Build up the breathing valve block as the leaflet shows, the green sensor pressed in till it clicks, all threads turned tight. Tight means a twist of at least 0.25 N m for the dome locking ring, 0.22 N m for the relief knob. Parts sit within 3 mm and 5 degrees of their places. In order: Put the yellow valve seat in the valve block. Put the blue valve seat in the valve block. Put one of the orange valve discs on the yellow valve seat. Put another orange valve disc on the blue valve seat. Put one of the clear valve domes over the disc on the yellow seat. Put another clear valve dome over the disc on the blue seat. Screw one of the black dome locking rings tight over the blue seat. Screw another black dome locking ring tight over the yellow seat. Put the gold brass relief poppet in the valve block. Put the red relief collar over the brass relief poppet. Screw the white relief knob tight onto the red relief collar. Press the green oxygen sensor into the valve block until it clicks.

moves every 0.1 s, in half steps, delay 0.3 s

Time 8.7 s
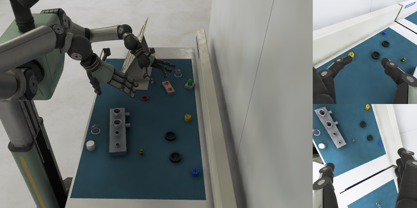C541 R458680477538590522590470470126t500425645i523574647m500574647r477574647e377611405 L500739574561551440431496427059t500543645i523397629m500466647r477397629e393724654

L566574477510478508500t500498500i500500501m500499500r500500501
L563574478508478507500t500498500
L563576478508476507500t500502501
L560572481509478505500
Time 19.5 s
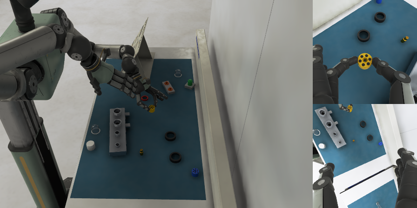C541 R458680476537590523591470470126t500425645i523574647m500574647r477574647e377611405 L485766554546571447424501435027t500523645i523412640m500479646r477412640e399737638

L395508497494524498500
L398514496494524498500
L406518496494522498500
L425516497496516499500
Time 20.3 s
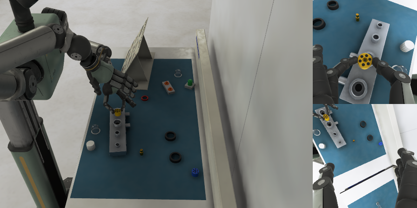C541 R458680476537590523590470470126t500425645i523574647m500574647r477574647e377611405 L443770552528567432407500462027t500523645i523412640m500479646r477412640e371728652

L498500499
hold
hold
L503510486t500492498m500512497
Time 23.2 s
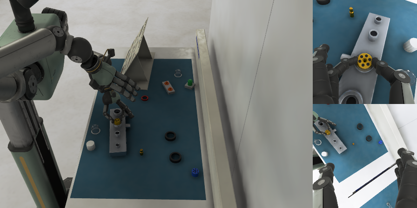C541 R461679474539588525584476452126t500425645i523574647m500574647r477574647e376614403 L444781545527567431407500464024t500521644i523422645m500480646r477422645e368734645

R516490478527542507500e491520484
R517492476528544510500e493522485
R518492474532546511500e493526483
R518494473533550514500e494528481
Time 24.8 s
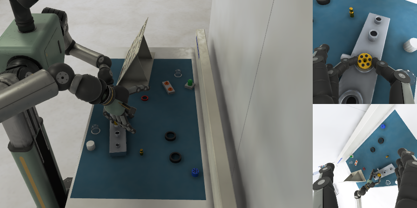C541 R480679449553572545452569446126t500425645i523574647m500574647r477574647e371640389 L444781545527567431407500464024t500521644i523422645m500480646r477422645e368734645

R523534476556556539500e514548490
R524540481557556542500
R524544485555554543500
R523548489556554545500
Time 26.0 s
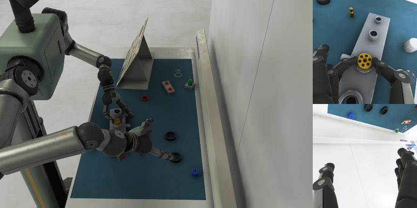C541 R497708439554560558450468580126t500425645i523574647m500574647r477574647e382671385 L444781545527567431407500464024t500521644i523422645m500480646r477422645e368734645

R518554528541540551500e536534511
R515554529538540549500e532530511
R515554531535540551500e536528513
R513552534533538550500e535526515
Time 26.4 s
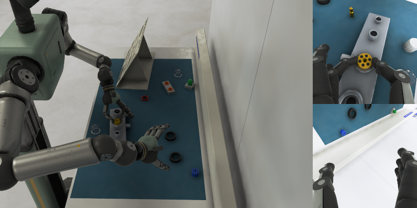C541 R501721443551560562496430571126t500425645i523574647m500574647r477574647e389679386 L444781545527567431407500464024t500521644i523422645m500480646r477422645e368734645

R511550536532534547500e535524515
R509548535528534546500e533526516
R509544535524532545500e534520516
R507544534523532544500e534516516
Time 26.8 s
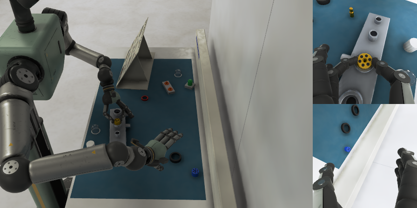C541 R505733449547561564543421544126t500425645i523574647m500574647r477574647e397685389 L444781545527567431407500464024t500521644i523422645m500480646r477422645e368734645

R508540532521530542500e534512516
R506540532519528541500e532514518
R504536531516526538500e530514517
R502534530515526535500e528512516
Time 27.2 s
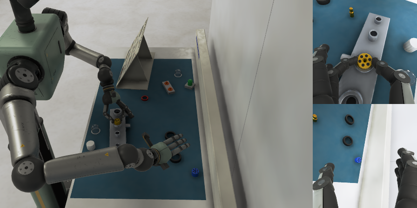C541 R507744456542563566575435515126t500425645i523574647m500574647r477574647e404689392 L444781545527567431407500464024t500521644i523422645m500480646r477422645e368734645

R501530526512524532500e524508515
R501528526511522529500e526506516
R500524523508520526500e522508514
R502522520508520526500e522506514
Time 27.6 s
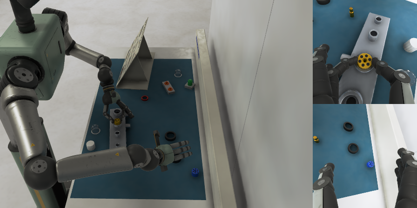C541 R509752463536565566591460490126t500425645i523574647m500574647r477574647e410691396 L444781545527567431407500464024t500521644i523422645m500480646r477422645e368734645

R500520519507518524500e519506513
R498518516506516519500e518502510
R499514515505512517500e516500510
R500510513504510514500e516502510
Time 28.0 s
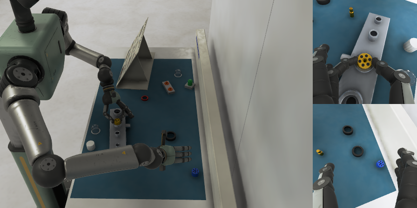C541 R509759468533568566594481473126t500425645i523574647m500574647r477574647e415693399 L444781545527567431407500464024t500521644i523422645m500480646r477422645e368734645

R499510510502510511500e512504508
R497508508501508509500e508504507
R498504506500504506500e508502507
R499502504501502504500
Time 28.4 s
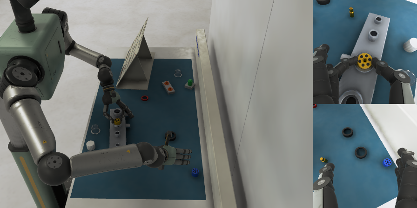C541 R510762471530570565593495463126t500425645i523574647m500574647r477574647e418693400 L444781545527567431407500464024t500521644i523422645m500480646r477422645e368734645

hold
hold
hold
hold
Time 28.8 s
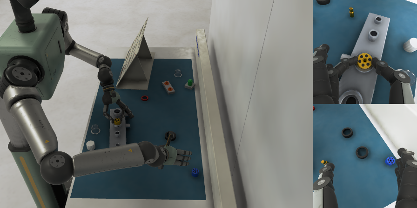C541 R510764472529571564591500459126t500425645i523574647m500574647r477574647e419694402 L444781545527567431407500464024t500521644i523422645m500480646r477422645e368734645

R496496501
hold
R496496501
hold
R497498501 Lt500476490i500499499m500538479r500499499
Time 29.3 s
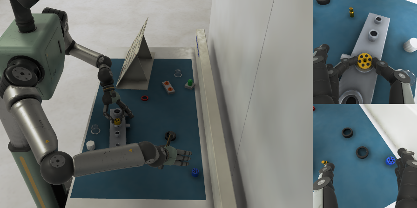C541 R510764472529571564591500459126t500425645i523574647m500574647r477574647e419694401 L444781545527567431407500464024t500521644i523422645m500480646r477422645e368734645

hold
Ri500501500r500501500
Ri500507497r500507497 Li500501500r500501500
Ri500516492r500516492
Ri500518490r500518490
Ri500519487r500519487
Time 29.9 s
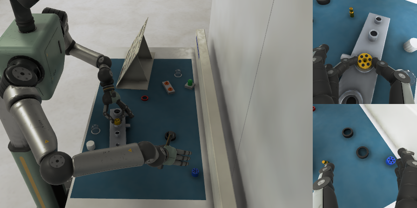C541 R509764472529571564591500459126t500425645i523574647m500574647r477574647e419694401 L444781545527567431407500464024t500522644i523421645m500480646r477421645e368734645

Ri500513491r500513491
Ri500510493r500510493
Ri500505496r500505496
hold
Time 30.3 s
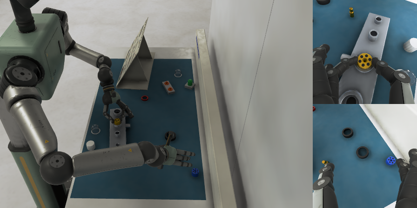C541 R509764472529571564591500459126t500425645i523593637m500574647r477593637e419694401 L444781545527567431407500464024t500522644i523423645m500480646r477423645e368734645

R499498502500502500500t500503500m500498500 Lt500484494m500527488
R508500501498508499500t500506500m500494500 Lt500496499m500507498
R516504502497514501500t500509500m500491500 L497498501t500501500m500500501
R525506502497520501500t500510500m500490500 Lm500499500
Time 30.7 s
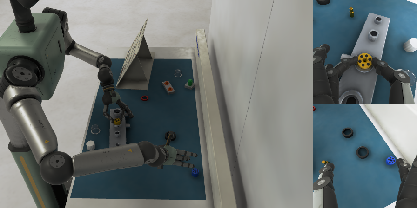C541 R510764472529571564591500459126t500425645i523601631m500574647r477601631e419694401 L444781545527567431407500464024t500522644i523423645m500480646r477423645e368734645

R530508500497526501500t500510500m500490500 L497498501t500501500
R530512500498528499500t500508500m500490500 Lm500500499
R531514502498528499500t500506499m500490499 Lt500504499m500498499
R531514502498526499500t500506499m500489499 Lt500509500i500490495m500493500r500490495
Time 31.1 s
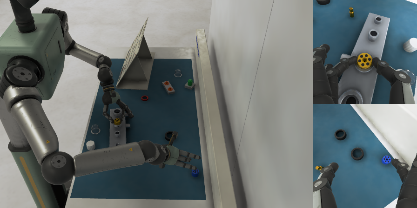C541 R514765472536572559585500448110t500435645i523601631m500562647r477601631e420695402 L444781545527567431407500464029t500524644i523423645m500477647r477423645e368734645

R532514501499526497500t500506500m500489500 L497494501i500486492m500492500r500486492
R530516500501528498500t500508500m500489500e509514512 L497484501i500486492r500486492
R530518500501528496500t500508500m500489500 L499468502i500487492m500497500r500487492
R529518502502528494500t500509500m500489500 L503444503502494501500i500490493r500490493
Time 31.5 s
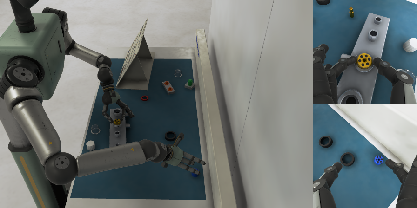C541 R522768472547573550573499432089t500443645i523601631m500550646r477601631e421698404 L444780545527567431407500464038t500529644i523418643m500473646r477418643e368734645

R525522502504526495500t500509499m500495500 L508422507506486502500i500492493r500492493
R523524500504526495500t500509499m500495500 L520414520507476505500
R522524499504524495500t500509500m500496500 L534420535508470507500i500496497r500496497
R518518502504520495500t500509500 L552444550506466506500
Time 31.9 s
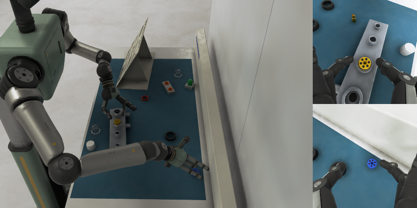C541 R529773472558571540558499418068t500451645i523601631m500537646r477601631e422702407 L444771546528568432408500461046t500532644i523402633m500469646r477402633e370733647

R512512502504514495500t500505500 L567468562505464504500
R504506501501508496500t500505500 L571486568506464502500
R498500499t500501500m500499500 L570496567504466501500
Rt500508499i500500499m500488498r500500499 L573500568502466501500
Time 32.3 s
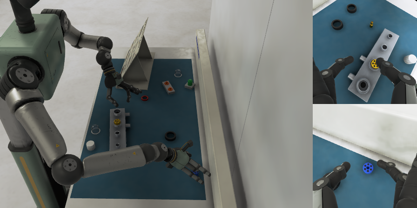C541 R534778471566568532543500410054t500461645i523601631m500533647r477601631e422708410 L454757555540572444420499441046t500533644i523397629m500469646r477397629e383728652

Rt500502500i500502498m500499500r500502498 L571502568501466498500
Rt500502500i500503497m500502500r500503497 L570506567501466496500
Ri500503498r500503498 L570512567501466496500
L564518559499468496500
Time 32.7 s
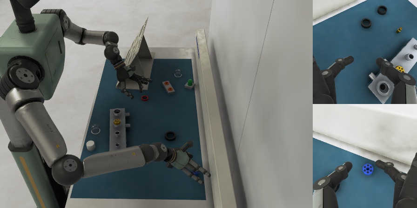C541 R534778471568567531541500409043t500466644i523599632m500527646r477599632e422709411 L472756572554574459440499420046t500533644i523397629m500469646r477397629e386724656

Ri500503497r500503498 L553520548498472495500
Ri500502498 L534516535498480495500
L518510521499488496500
L507504509
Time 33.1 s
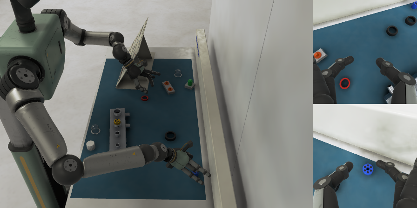C541 R534778471568567531541500409048t500466645i523601631m500531646r477601630e422709411 L486759584563572471458500409046t500533644i523397629m500469646r477397629e386725655

hold
hold
L496498499
hold
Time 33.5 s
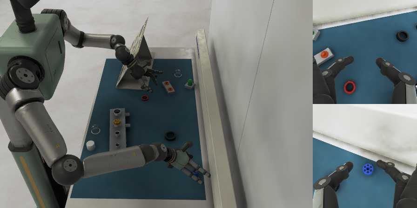C541 R534778471568567531541500409048t500466645i523603629m500531646r477602630e422709411 L490761588566571475465500406046t500533644i523397629m500469646r477397629e383727653

hold
L496498499
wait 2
R499508497
R501520496
R502534494
R501542492
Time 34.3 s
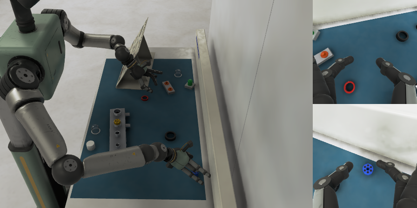C541 R534778471568567531541500409048t500466645i523603629m500531646r477602630e422709411 L489761588566571475465500406046t500533644i523397629m500469646r477397629e383728653

R499542496e507512515
R499536496
R501526498
R497520501
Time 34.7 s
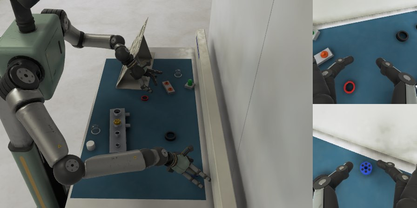C541 R535785470568567531542500409048t500466645i523603629m500531646r477602630e422712413 L490761588566571475465500406046t500533644i523397629m500469646r477397629e383728653

R498510499
hold
hold
hold
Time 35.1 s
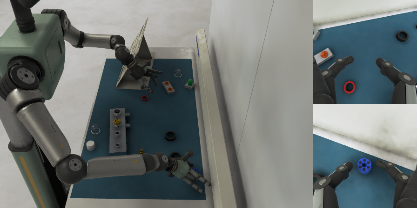C541 R535792470568567531542500409048t500466645i523603629m500531646r477602630e423714416 L490761588566571475465500406046t500533644i523397629m500469646r477397629e383728653

R497500501
R497504501
hold
hold
hold
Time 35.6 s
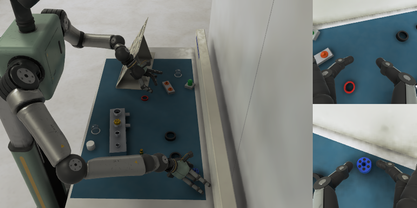C541 R535793470568567531541500409048t500466645i523603629m500531646r477602630e423714416 L489761588566571475465500406046t500533644i523397629m500469646r477397629e383728653

Rt500503500m500497500
Rt500507500m500494500
Rt500510500m500491500
Rt500511500m500489500
Rt500502500i500499501m500497500
Rt500505499i500495505m500492498r500498502
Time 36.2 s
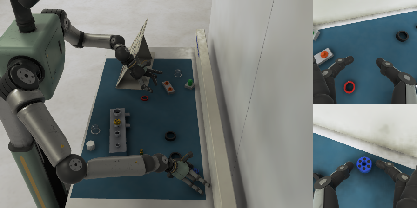C541 R535793470568567531541500409043t500468645i523603629m500529646r477602630e423715416 L490761588566571475465500406046t500533644i523397629m500469646r477397629e383728653

Ri500494505r500495504
Rt500506499i500494505m500493498r500493506
R498490499i500494505r500493505
R497478501i500494505r500494505
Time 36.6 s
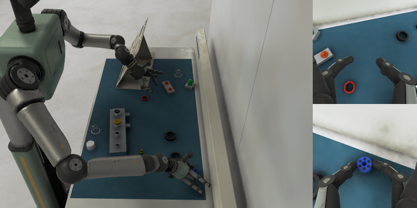C541 R535793470568567531541500409029t500475645i523601630m500522646r477601630e423715416 L490761588566571475465500406046t500533644i523397629m500469646r477397629e383728653

R494456504499496502500i500494504m500493498
R486432510497490503500i500497502r500495503
R473418522494484504500r500498501e503456473
R454422539494478506500i500497502r500498501e504458476
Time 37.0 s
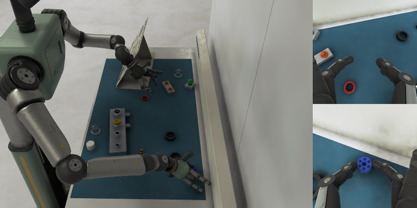C541 R535791470568567531541500409027t500476645i523594636m500521646r477593637e423714415 L490761588566571475465500406046t500533644i523397629m500469646r477397629e383728653

R439438553495474509500r500497502e502466482
R429456564495474509500e502478488
R425472569495474507500e502488494
R421484574496472505500e503494499
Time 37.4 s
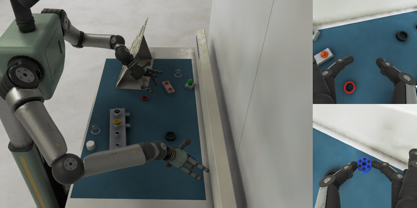C541 R530776475562570535551498414027t500476645i523590639m500521646r477589639e423706410 L490761588566571475465500406046t500533644i523397629m500469646r477397629e383727653

R421494572496474505500e505500504
R421498572498474506500e506504506
R421498574499472504500e507506509
R421498572499472502500e509508512
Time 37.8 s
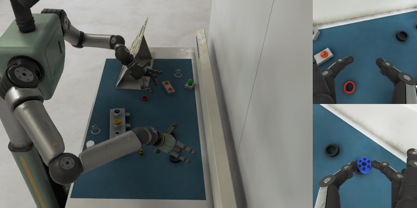C541 R512769492549575545569498427027t500476645i523588641m500521646r477586641e422703408 L490761588566571475465500406046t500533644i523397629m500469646r477397629e383727653

R421500572501474503500e510510514
R421500572501474503500
R421500572501472503500
R420500571504472501500
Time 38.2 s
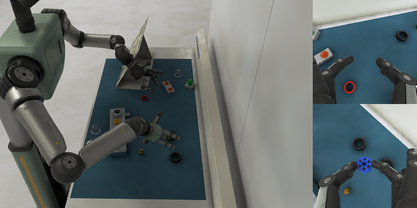C541 R497769506539576552581499441027t500476645i523588641m500521646r477586642e423704409 L490761588566571475465500406046t500533644i523397629m500469646r477397629e383727653

R422498570504474499500
R421498572504474499500
R421500572506474500500e517518529
R421502572506474500500
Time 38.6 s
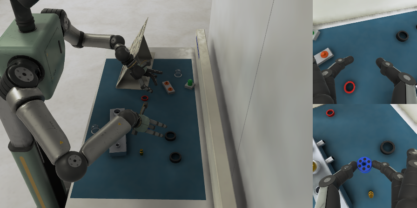C541 R480769522527576559591501458027t500476645i523588641m500521646r477586642e425707413 L490761588566571475465500406046t500533644i523397629m500469646r477397629e383727653

R422504570507474498500
R421508572509474499500
R425512569510476497500 L496498499
R432516561510478497500
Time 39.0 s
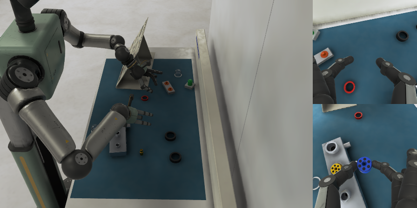C541 R463769538515573566597502476027t500476645i523588641m500521646r477586642e428711419 L489761588566571475465500406046t500533644i523397629m500469646r477397629e383728653

R442516549507482498500
R464512530505488498500
R479506516
R490504505502498501500e505498504
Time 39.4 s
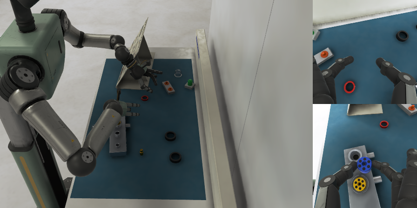C541 R445773555502568573600501496027t500476645i523588641m500521646r477586642e429721429 L489761588566571475465500406046t500533644i523397629m500469646r477397629e383727653

R496500499e506494500
hold
hold
hold
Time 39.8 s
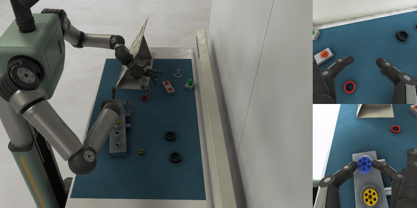C541 R441774558500567574600500500027t500476645i523588641m500521646r477586642e429721430 L489761588566571475465500406046t500533644i523397629m500469646r477397629e383727653

hold
R499498497
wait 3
R497508509t500512496i500501499m500485495r500501499
R497516520t500521492m500472489
R498516523t500526488i500499500m500464482r500499500
R498514518i500496502r500496502
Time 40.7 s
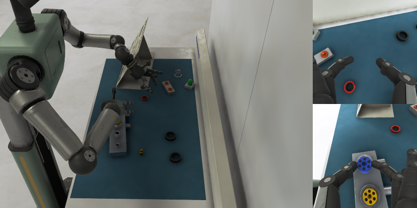C541 R442774558499567574600501500027t500476645i523588641m500521646r477586642e429721430 L489761588566571475465500406046t500533644i523397629m500469646r477397629e383728653

R497512509t500526488i500494503m500464481r500495503
R497512501t500525489i500494503r500495503
R499514497i500494503m500463481r500496502
R499518497
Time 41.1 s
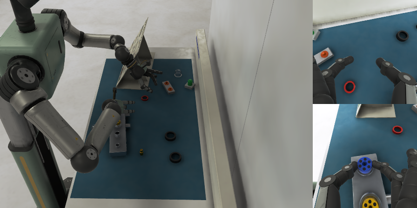C541 R442778563499567574600501500024t500478644i523586641m500520646r477585642e430724434 L489761588566571475465500406046t500533644i523397629m500469646r477397629e383728653

R499514497
R499512496
R499504497i500498501r500498500
hold
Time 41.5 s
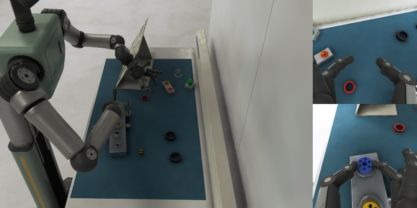C541 R441782563499567574600500500024t500478644i523579644m500520646r477579645e428726435 L489761588566571475465500406046t500533644i523397629m500469646r477397629e383728653

hold
Rt500513496i500500499m500480493r500501500 L503498499507504498500t500497500m500503500
Rt500499500i500501500m500499500 L506498500514510496500t500494500m500506500
R499496497m500501500 L514498503521518495500t500491500m500509500
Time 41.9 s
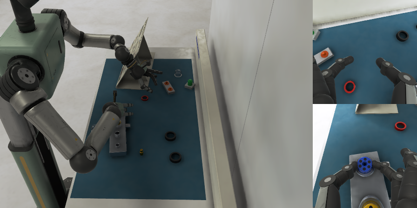C541 R441783563499567574600501500024t500478644i523578645m500520646r477577645e428726435 L489761588566571475465500406046t500533644i523397629m500469646r477397629e383728653

Ri500501500 L520498503530526494500t500498500m500504500
R498498499t500500499 L528498504541534491500t500489497i500502502m500516495r500502502
Rt500499500m500500499 L536498506552544491500t500499500i500500499m500501500r500500499
Rt500496500i500501499m500504500r500501499 L542498508560552492500t500497501m500501501
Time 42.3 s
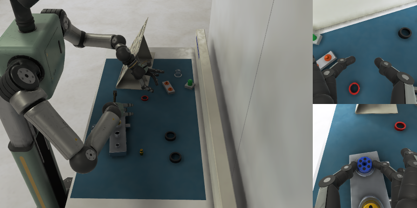C541 R441783563499567574600501500028t500476645i523579645m500522646r477579645e428726435 L491761588566571477458510410036t500528644i523397629m500474646r477397629e386727653

R499496497t500491500i500512493m500509500r500512493 L546498508565556491500t500497500i500499499m500504500r500499499
R499486497i500514492r500516491 L546500508567558492500t500487496i500501500m500521492r500501500
R497470497t500495500i500514492m500505500r500516490 L545498510566560494500t500499501i500497497m500499501r500497497
R499444491498502499500i500512491r500513491 L545498510567562496500
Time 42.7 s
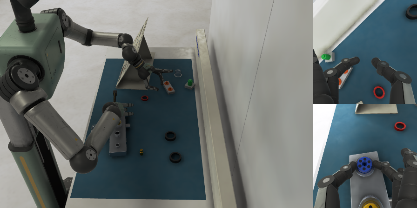C541 R442782563500567574600500500031t500475644i523579645m500523646r477579645e428726435 L499761590565575484435542437025t500523644i523400632m500480645r477400632e398724653

R505424480498504499500i500509492r500509493e523464483 L545500510566562500500i500498498r500498498
R517418459498508499500i500504496e519452464 L548500509565562502500i500498498r500498498
R527430435497508501500i500502498e508448448 L546500508563560501500
R536448417497510501500e492448433 L546500508564562504500t500501500
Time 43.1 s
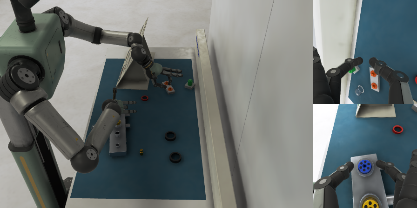C541 R442774562501567574600500499046t500468644i523597634m500531646r477599633e431722433 L511762593563578495423563506019t500520644i523402633m500483646r477402633e414719649

R539468408497510501500i500503497r500501499 L546500508565564508500
R540484404498510499500 L546498508564564510500
R543494403498510499500i500505496 L545500510562562511500
R543498403499510502500 L545502512561562513500
